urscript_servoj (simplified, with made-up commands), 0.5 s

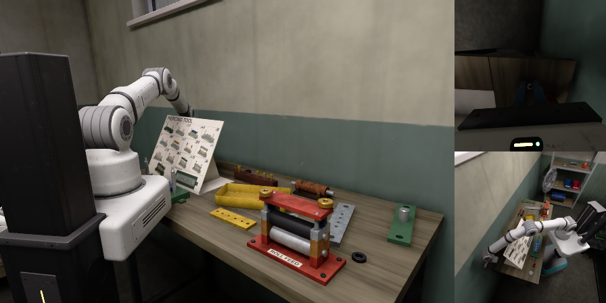R joints -3 69 53 0 59 -59, 780 41 19, 0 0 -100, 89 -46 0, 14. Torso joints 574. Base. Camera -573 -453 402, 95 20 -25, 20 -98 -5
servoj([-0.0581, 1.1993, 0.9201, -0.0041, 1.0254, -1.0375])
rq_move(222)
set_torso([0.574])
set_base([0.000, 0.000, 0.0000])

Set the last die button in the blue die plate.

servoj([-0.0775, 1.1489, 0.9591, -0.0039, 1.0374, -1.0267])
rq_move(255)
